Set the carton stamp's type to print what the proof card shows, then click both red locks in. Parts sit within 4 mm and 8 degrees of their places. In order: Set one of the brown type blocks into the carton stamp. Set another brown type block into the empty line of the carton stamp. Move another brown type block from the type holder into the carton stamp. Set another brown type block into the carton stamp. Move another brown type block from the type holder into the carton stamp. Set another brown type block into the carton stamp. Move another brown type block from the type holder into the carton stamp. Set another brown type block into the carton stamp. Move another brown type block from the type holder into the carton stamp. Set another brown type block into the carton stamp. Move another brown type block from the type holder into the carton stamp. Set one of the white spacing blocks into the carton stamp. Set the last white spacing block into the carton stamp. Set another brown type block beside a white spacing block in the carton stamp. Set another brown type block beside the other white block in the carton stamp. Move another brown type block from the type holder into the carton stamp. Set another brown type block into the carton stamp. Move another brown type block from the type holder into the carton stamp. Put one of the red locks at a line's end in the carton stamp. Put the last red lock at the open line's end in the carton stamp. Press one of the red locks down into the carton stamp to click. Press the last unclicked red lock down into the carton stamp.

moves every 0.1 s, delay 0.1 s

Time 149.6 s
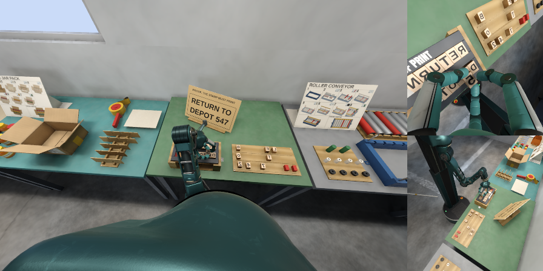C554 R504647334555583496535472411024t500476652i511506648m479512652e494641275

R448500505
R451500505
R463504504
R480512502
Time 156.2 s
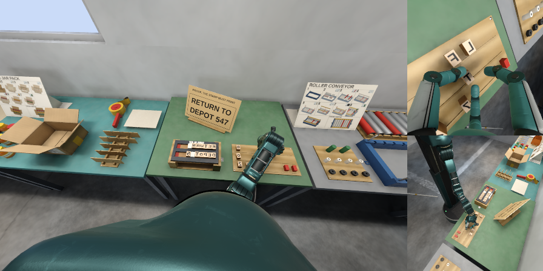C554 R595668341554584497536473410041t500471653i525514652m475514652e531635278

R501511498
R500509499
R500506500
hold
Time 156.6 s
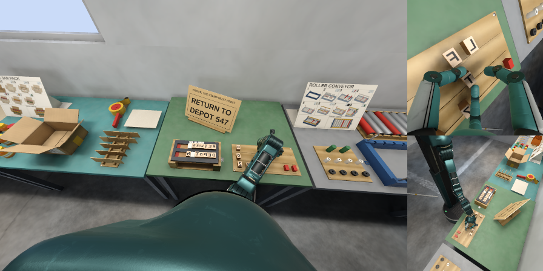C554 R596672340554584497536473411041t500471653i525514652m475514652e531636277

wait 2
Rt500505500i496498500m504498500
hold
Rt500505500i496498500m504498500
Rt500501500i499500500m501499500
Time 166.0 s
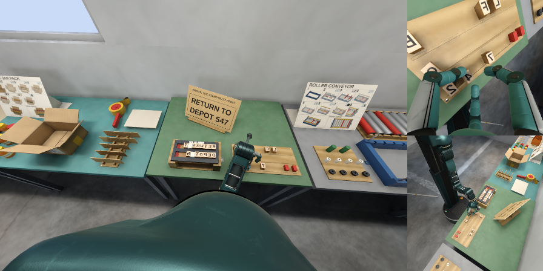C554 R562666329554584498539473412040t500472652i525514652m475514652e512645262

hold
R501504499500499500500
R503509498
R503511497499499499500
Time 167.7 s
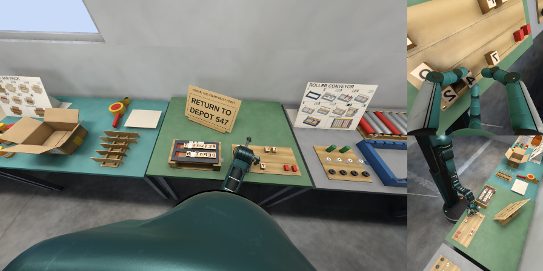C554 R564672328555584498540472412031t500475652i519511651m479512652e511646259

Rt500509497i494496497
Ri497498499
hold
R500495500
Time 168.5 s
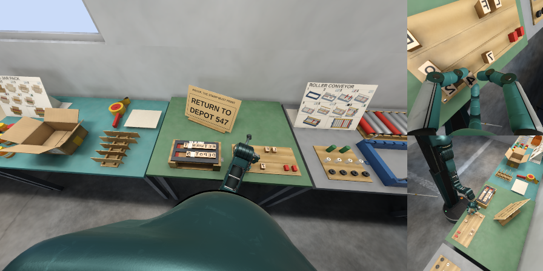C554 R561665328555584499540472412024t500476652i511506648m479512652e512645261

R455472505500501500500
R450475505
R448476505500501501500
R447479506500501501500
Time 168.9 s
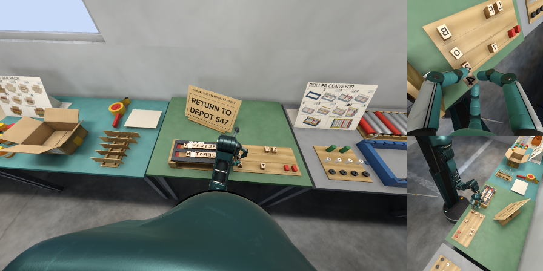C554 R542653330555583499539473412024t500476652i511506648m479512652e509644266

R446485506
R445491506499502500500
R444496506
R443498506
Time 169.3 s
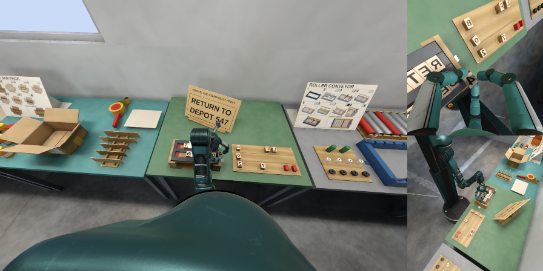C554 R519647332555584497537473411024t500476652i511506648m479512652e501642272

R443500506
R443500506500501501500
R444500506
R444500506
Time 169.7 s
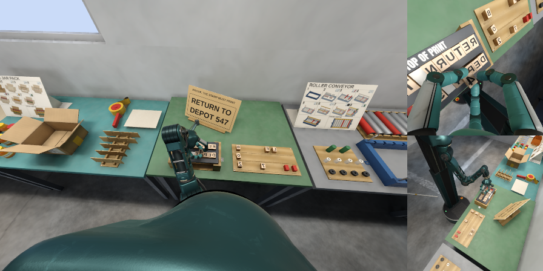C554 R495647335555584497537472411024t500476652i511506648m479512652e490640276

R446500506500501500500
R458504504
R477512502
R492514501
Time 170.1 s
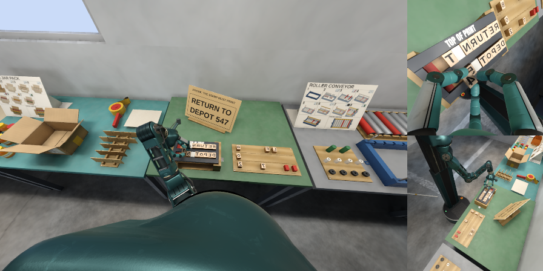C554 R475649337555583496535472411024t500476652i511506648m479512652e479635280

hold
hold
R500500500501500501500
hold
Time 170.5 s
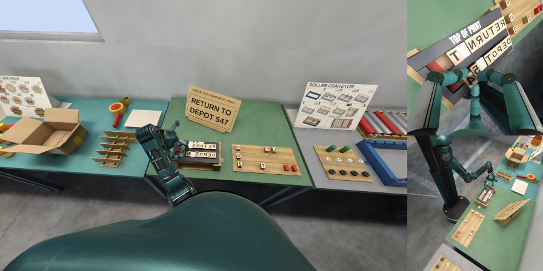C554 R474651337555584496536472411024t500476652i511506648m479512652e479636278

hold
R501501500
R502502500500499501500
R503503500
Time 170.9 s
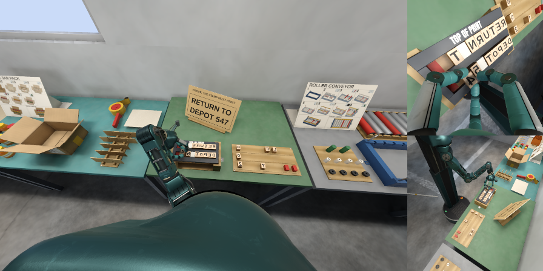C554 R474652337554584497536473411024t500476652i511506648m479512652e479636278

R502504500
R502505500
R502506500
R502505500
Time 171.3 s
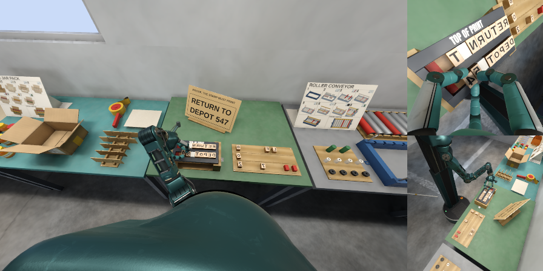C554 R475654337554584497537474411024t500476652i511506648m479512652e480637277

R502505500
hold
R502502500
hold
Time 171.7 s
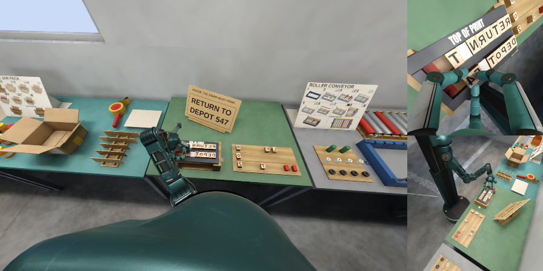C554 R475655337554584497537473411024t500476652i511506648m479512652e481638276

R501500500
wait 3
Rt500504498m505497498
Rt500501500m501500500
Rt500499500i501501500m499500500
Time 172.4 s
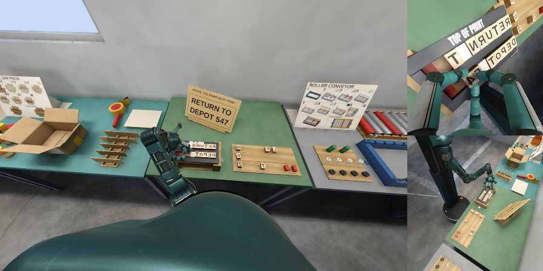C554 R476656337554584497537474411024t500476652i511506648m479512652e482638276

Rt500498500i502501500m499501500
Ri503502500m498501499
R500500499t500498500m498501500
hold
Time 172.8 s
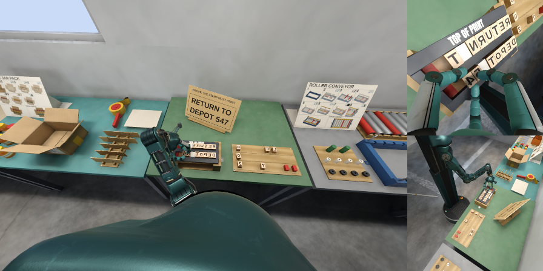C554 R476655337554584497537474411029t500473652i513508648m477513652e482638276

Ri503502501
R500499500i506504503
Ri508504503
R500494500i507504503
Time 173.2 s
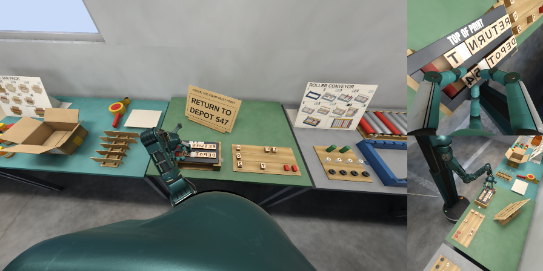C554 R476655337554584497537474411034t500472652i518510650m476514652e482638276

R501487500i505503502
R511483501500499500500
R528486503500498500500
R543492503499498500500
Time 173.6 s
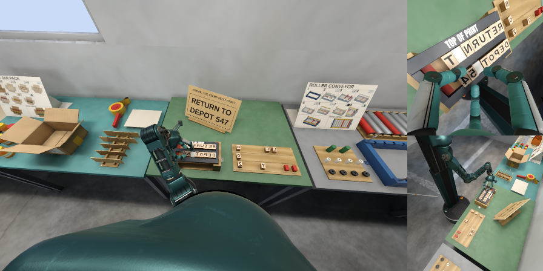C554 R479650337554584498538474411039t500472652i524514652m476514652e481637278

R551497504500497499500
R554499504500497499500
R554500505500497500500t500499500
R554500505500497500500
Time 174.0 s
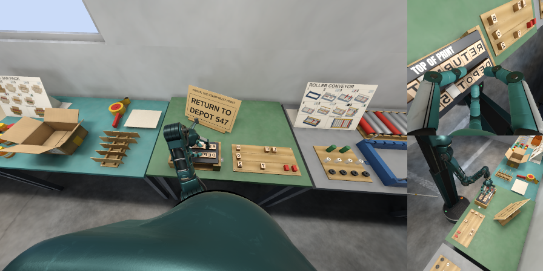C554 R500649339554584500541473413039t500472652i524514652m476514652e490639277

R554499505500497499500
R554501504500497499500
R554505504500497499500
R551512504500497500500
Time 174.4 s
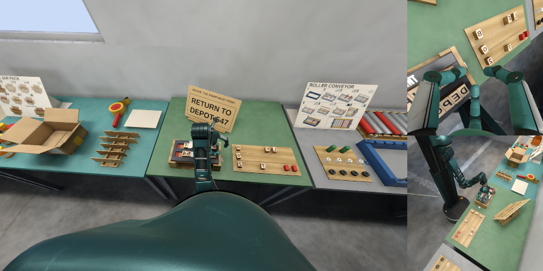C554 R523649341554584502545473415040t500471652i524514652m476514652e501641277

R548520504500497500500
R544526504500497499500
R541529503500497499500
R532527503
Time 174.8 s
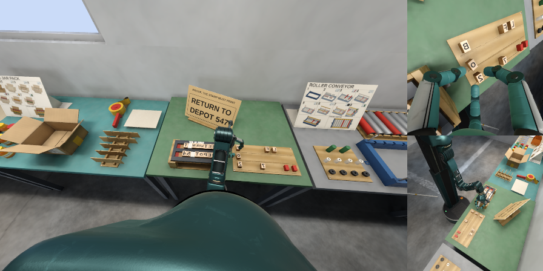C554 R543658343554584504548472417040t500471652i524514652m476514652e509642273

R519522502501499500500
R509515501
R503507500
hold
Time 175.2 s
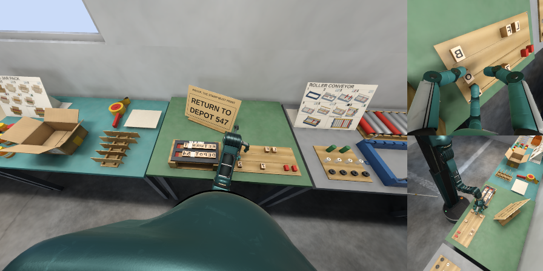C554 R551666343554584505549473417040t500471652i524514652m476514652e511643270

hold
R500504499
R501508499500499500500
R501510499
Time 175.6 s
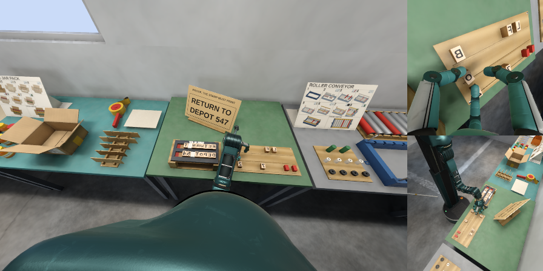C554 R551668343554584505550473417040t500471652i524514652m476514652e511643269

R500510500
R499507502
R499504504
R500503503
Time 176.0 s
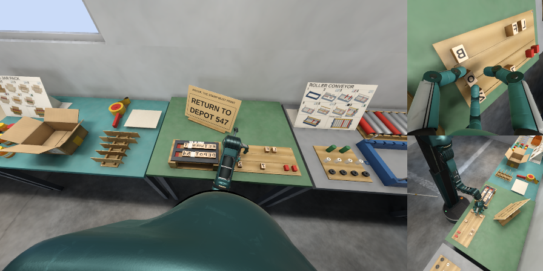C554 R551671344554584505550473418040t500471652i524514652m476514652e511644268

R500503501
hold
R500500500
hold
hold
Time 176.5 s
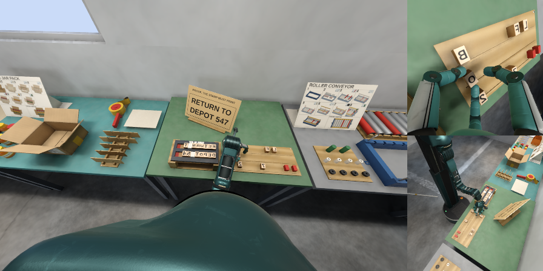C554 R551672344554584506550473418040t500471652i524514652m476514652e511644268

Rt500505500i496498500m504498500
hold
Rt500505500i496498500m504498500
Rt500501499i499499499m502499499
Rt500504498i495497498m506496497
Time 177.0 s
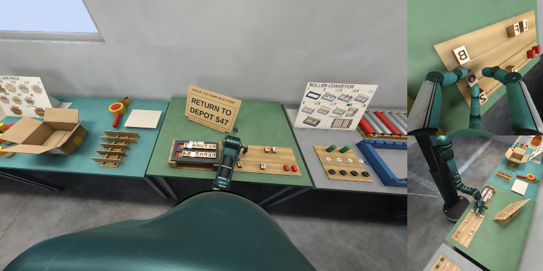C554 R551672344554584506550473418033t500475653i521512652m478513653e511643268

Rt500507497i492495496m510494495
Rt500508497i492495496m510494495
Rt500509497m510494496
hold
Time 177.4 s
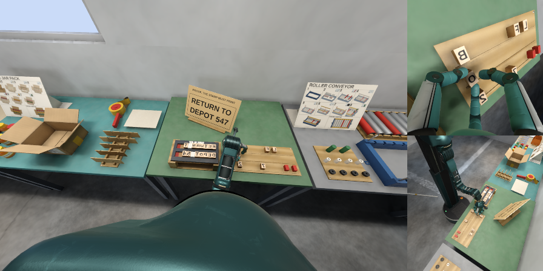C554 R551672344554584506550473418026t500475652i513508649m479512651e511643268

Ri499499500
R500495500
R500487500
R495477501
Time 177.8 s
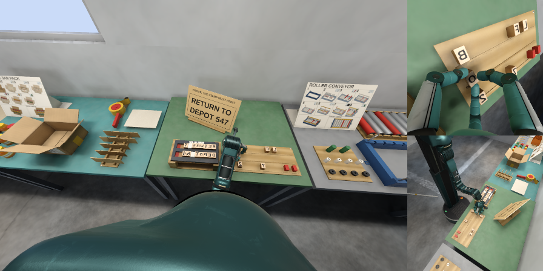C554 R551671344554584506550473418024t500476652i511506648m479512652e511643268

R485468501500501500500
R474464502500502500500
R464465503499503500500
R457469504499503500500
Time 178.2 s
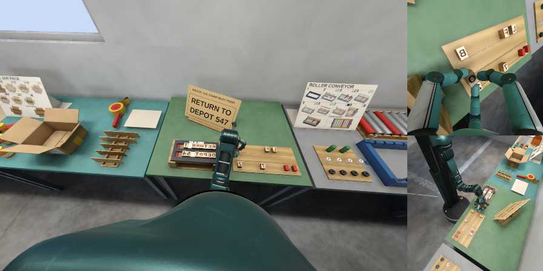C554 R545659345554584505549474417024t500476652i511506648m479512652e510642273

R453474504500503500500
R450483504500504500500
R447491504
R446497504499503500500
